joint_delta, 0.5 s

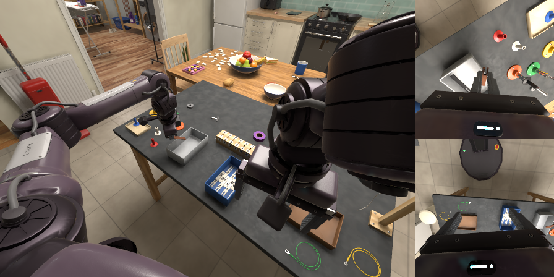R joints 155 12 -111 121 -48 50 -153, 307 19 320, 0 0 -100, 0 100 0, 110. L joints 67 66 -66 82 -82 -24 59, 538 467 103, 21 20 -96, 65 70 29, 12. Torso joints 719. Camera 126 44 634, 62 36 -70, 50 -87 0

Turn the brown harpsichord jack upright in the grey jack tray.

R497499500501500496501500 L737412167458482526427495 T502
